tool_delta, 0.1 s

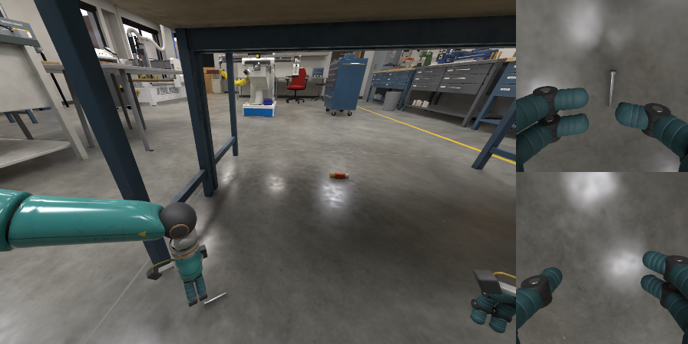R 371 357 101, 0 100 1, 47 0 88, 70, tips 0 -44 145, 12 43 147, -12 43 147. L -165 485 263, -1 100 0, -47 0 88, 20, tips 0 19 130, 12 -18 131, -12 -18 130. Base. Head 8 28. Camera 628, 0 47 88, 100 0 0

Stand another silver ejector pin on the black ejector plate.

R500500500500500500501t500500500i500500500m500500500 L474514538499500500499t500500500i500500500m500500500
